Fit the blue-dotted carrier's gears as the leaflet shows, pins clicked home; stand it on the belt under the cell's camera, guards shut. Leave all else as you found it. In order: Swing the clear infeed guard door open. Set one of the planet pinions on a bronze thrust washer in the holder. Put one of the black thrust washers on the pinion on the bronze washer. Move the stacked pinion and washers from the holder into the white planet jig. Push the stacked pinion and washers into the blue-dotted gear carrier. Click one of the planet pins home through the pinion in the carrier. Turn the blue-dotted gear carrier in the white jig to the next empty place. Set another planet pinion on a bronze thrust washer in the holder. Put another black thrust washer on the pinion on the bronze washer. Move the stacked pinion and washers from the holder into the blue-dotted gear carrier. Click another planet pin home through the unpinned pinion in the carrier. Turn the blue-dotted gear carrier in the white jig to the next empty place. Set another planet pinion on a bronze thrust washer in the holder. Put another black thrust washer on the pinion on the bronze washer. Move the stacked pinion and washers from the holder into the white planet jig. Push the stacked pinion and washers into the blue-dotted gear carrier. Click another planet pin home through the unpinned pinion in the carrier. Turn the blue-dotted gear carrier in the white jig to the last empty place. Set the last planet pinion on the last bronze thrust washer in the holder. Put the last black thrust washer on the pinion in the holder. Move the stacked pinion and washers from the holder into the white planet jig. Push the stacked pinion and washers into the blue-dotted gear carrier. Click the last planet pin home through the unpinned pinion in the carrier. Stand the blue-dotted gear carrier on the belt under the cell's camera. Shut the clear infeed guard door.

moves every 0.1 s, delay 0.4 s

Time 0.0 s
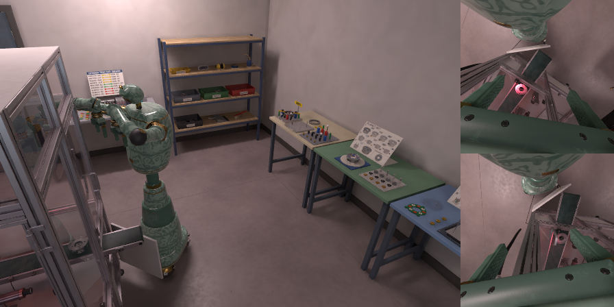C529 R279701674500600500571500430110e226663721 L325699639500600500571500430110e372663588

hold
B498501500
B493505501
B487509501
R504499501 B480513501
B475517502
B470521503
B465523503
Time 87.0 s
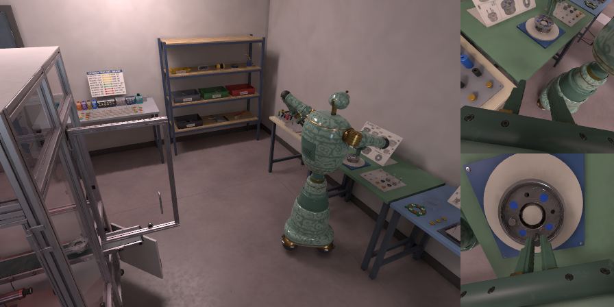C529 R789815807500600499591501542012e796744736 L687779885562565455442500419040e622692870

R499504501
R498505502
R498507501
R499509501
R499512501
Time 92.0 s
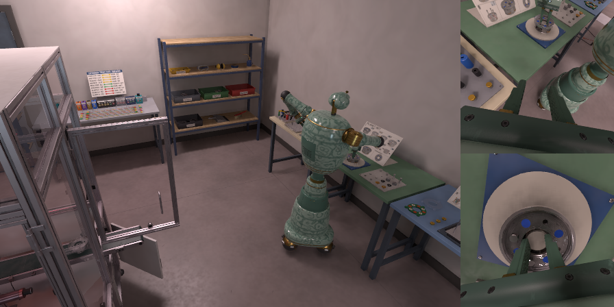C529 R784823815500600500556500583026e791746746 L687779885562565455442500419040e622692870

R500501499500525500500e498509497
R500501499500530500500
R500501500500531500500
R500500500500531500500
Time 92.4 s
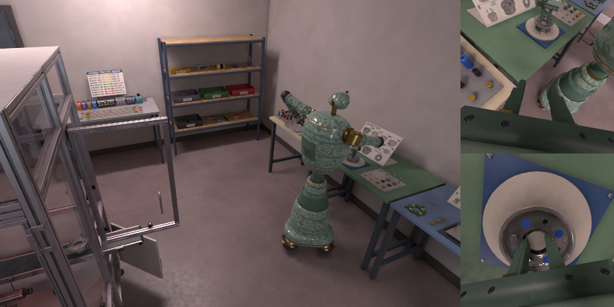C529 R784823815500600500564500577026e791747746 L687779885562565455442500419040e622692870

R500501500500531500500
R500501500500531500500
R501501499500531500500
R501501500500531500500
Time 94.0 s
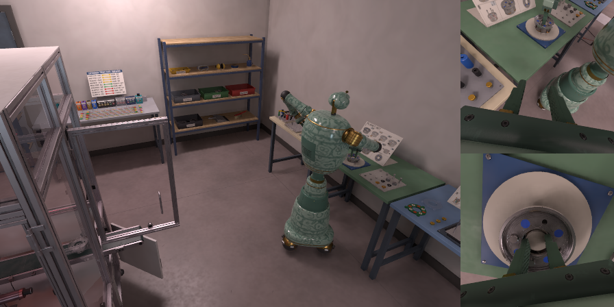C529 R784823815500600500577500436026e787757743 L687779885562565455442500419040e622692870

R500501500500500500510
hold
hold
hold
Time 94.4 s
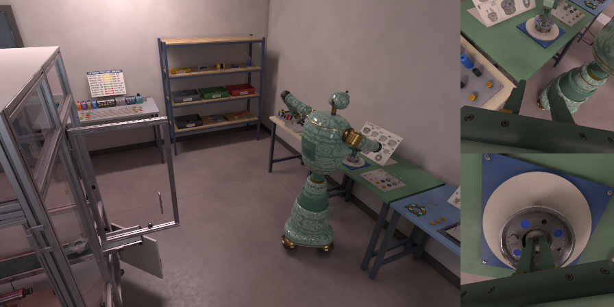C529 R784823815500600500576500435008e787757743 L687779885562565455442500419040e622692870

hold
R500486498
R502474495500498500503
R510477482500493500500
R518489468500486500503
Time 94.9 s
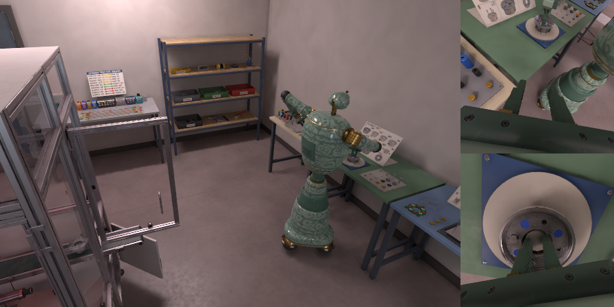C529 R784823815500600500576500435018e787757743 L687779885562565455442500419040e622692870

R524497458500483501500
R525500455499482501503
R525501454499481500500
R525502454500481500503
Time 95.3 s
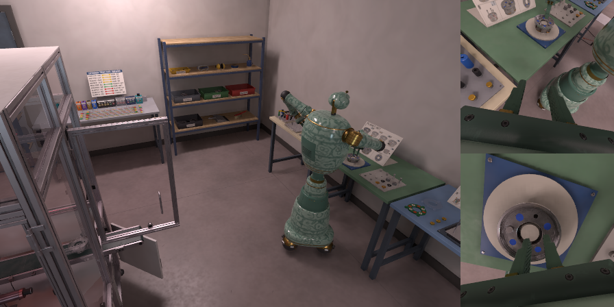C529 R787815810501600500581500441025e791752739 L687779885562564455442500419040e622692870

R526502453500482500500
R526502453500482500504
R525501454500482501500
R526501454499482500503
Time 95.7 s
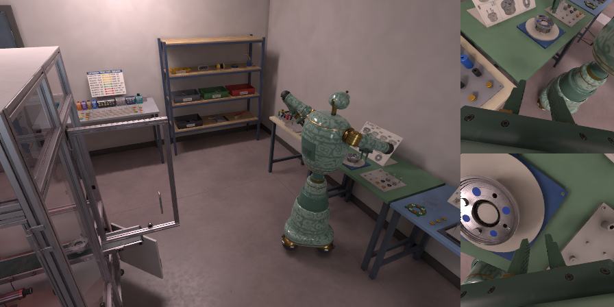C529 R798815791500600500594500465031e798748721 L687779885562564455442500419040e622692870

R525502454499482500500
R525502454500481500503
R526502454500481500500
R526502454500482500503
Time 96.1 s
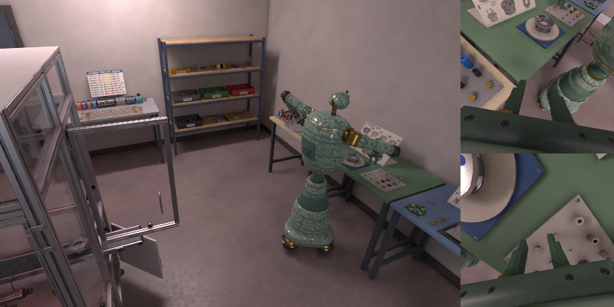C529 R810816771500600500600500492038e799744703 L687779885562564455442500419040e622692870

R524504457500482500500
R522507460499483500500
R515513473499489500500
R507518487
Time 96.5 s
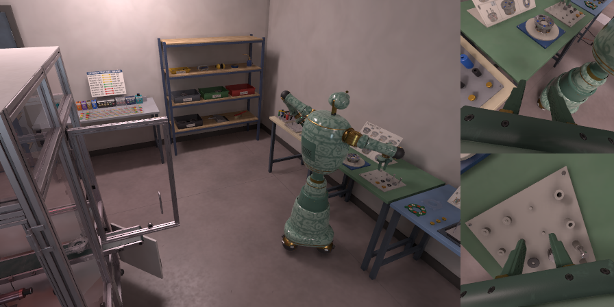C529 R820817754500600500599500517041e797740688 L687779885562564455442500419040e622692870

R502513496500499500500
hold
hold
hold
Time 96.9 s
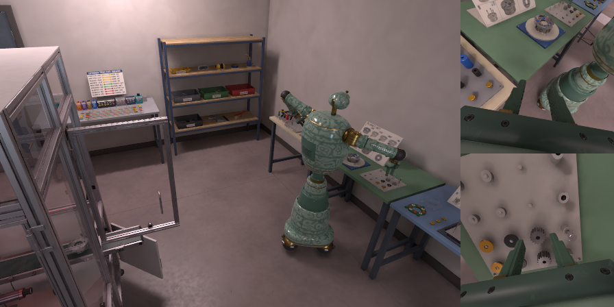C529 R830822737500600500592500539044e795738680 L687779885562565455442500419040e622692870

hold
R500511499
R500521497
R500520497
R500512499
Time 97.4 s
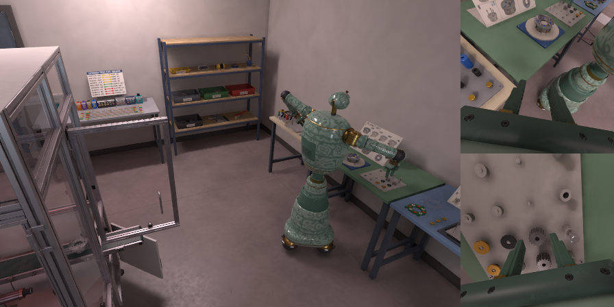C529 R830824737500600500592500539044e794740680 L687779885562565455442500419040e622692870

R500506500
hold
hold
R500499500500500500484
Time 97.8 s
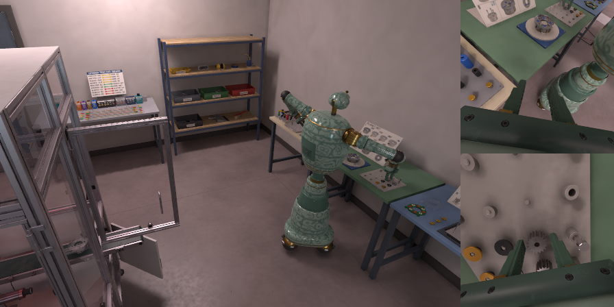C529 R830831736499600500592501539044e794743681 L687779885562565455442500419040e622692870

hold
hold
hold
R499497500
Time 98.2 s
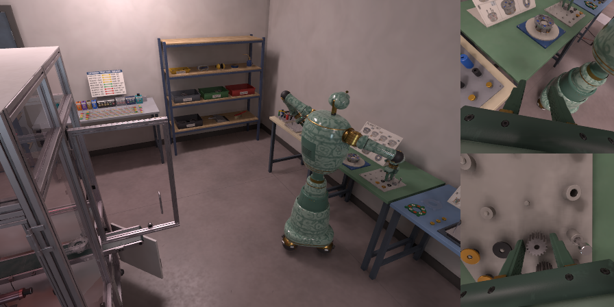C529 R830832736500600500592500539044e794744682 L687779885562565455442500419040e622692870

R499486500500500500495
R498476499
R487477495
R475485490
R464492486
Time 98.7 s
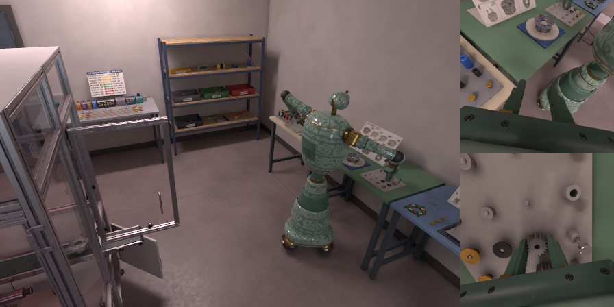C529 R830832736500600500592500539032e794744682 L687779885562565455442500419040e622692870

R458496484
R455499483
R457500484
R469505488
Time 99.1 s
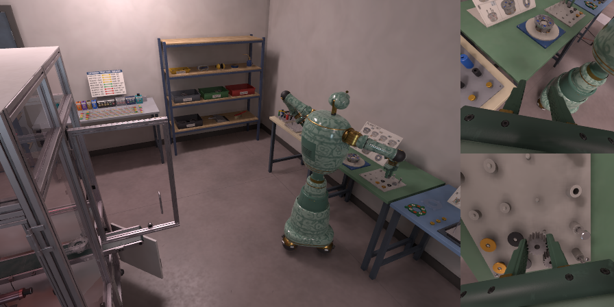C529 R825823734500600500592500540032e792739675 L687779885562565455442500419040e622692870

R483510494
R493508498
R498503500
hold
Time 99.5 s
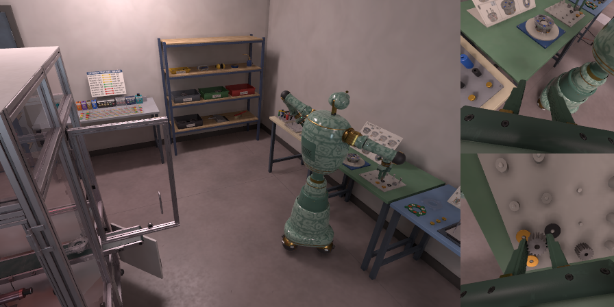C529 R807822727500600500592500539032e785737664 L687779885562564455442500419040e622692870

hold
R500503498
R501507498
R501507498
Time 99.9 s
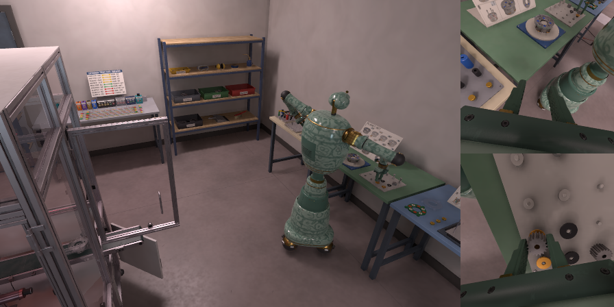C529 R802825725500600500592500539032e784738662 L687779885562565455442500419040e622692870

R500505499500500500512
R499503499
hold
R500500500
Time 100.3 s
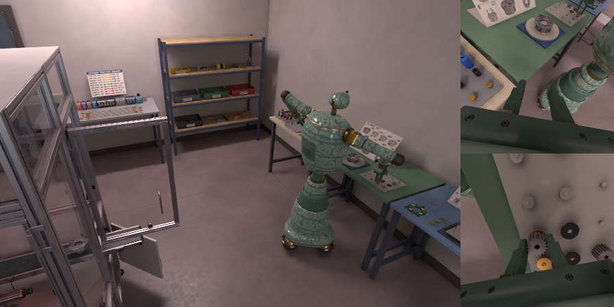C529 R802827725500600500592500539032e784739662 L687779885562565455442500419040e622692870

hold
hold
hold
R501486500
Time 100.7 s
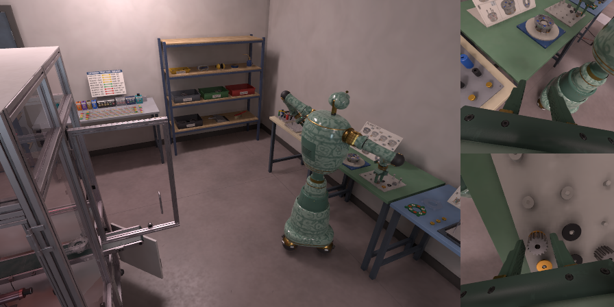C529 R802829724500600500592500540044e784739663 L687779885562565455442500419040e622692870

R505475502
R521480510
R535494516
R533506516500500500500
R520513509
R508510503
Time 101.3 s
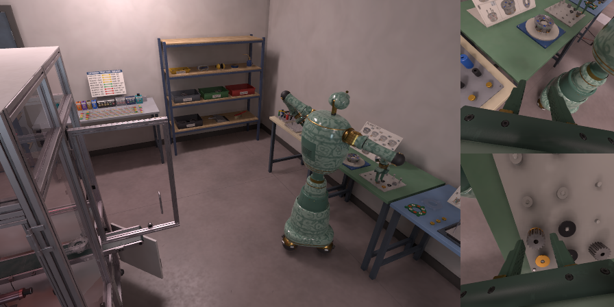C529 R803825724500600500592500539044e784737662 L687779885562565455442500419040e622692870

R501504500
hold
hold
R500508499
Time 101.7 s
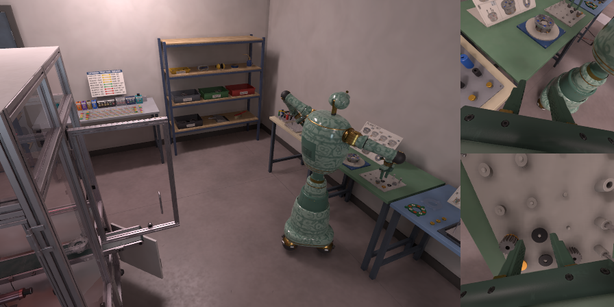C529 R816824731499600500592501540044e789739670 L687779885562565455442500419040e622692870

R501515498
R501513499
R500508499
hold
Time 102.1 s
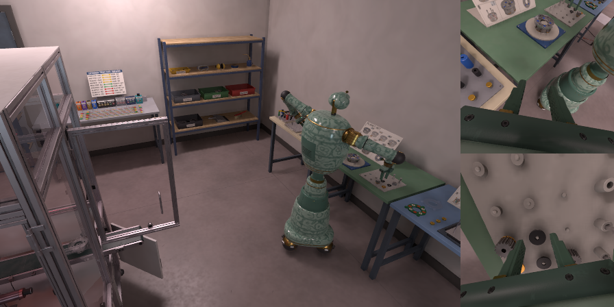C529 R816825731500600500592500540044e789740670 L687779885562565455442500419040e622692870

hold
R500500500500500500485
R500500500
hold
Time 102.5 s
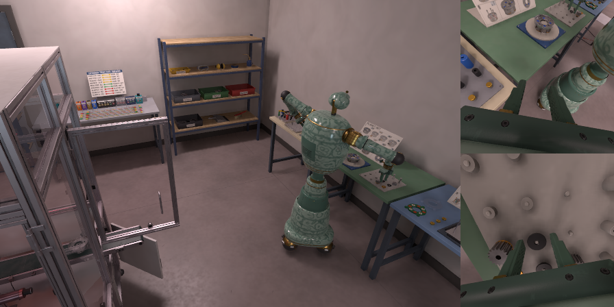C529 R816831730500600500592500539044e789742671 L687779885562565455442500419040e622692870

hold
R500498500500500500496
R500487500
R498476499
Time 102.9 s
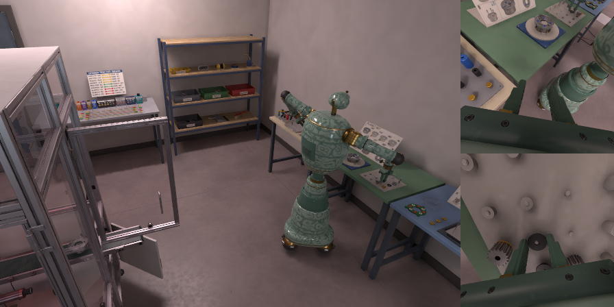C529 R816831730500600500592500539032e789742671 L687779885562565455442500419040e622692870

R492476497
R483482494
R474491491
R470497488
R475502490
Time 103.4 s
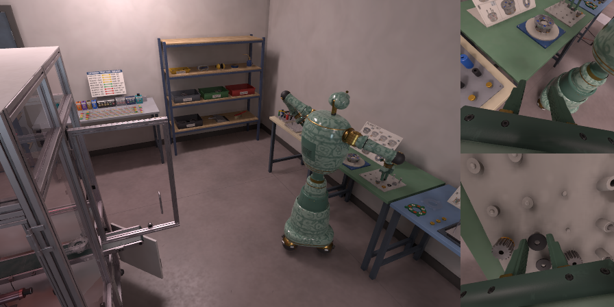C529 R816826730500600500592500539032e789740670 L687779885562565455442500419040e622692870

R485505494
R494504498
R498502500
hold
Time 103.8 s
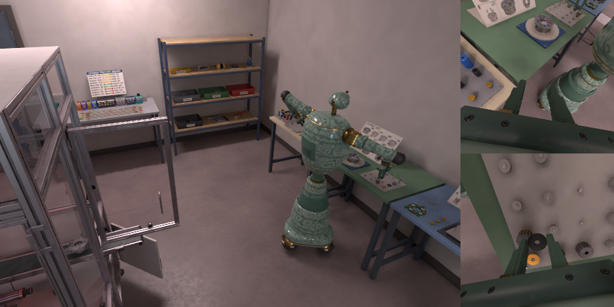C529 R806821727500600500592500539032e785737663 L687779885562565455442500419040e622692870

hold
R500503499
R500506498500500500510
R500505498
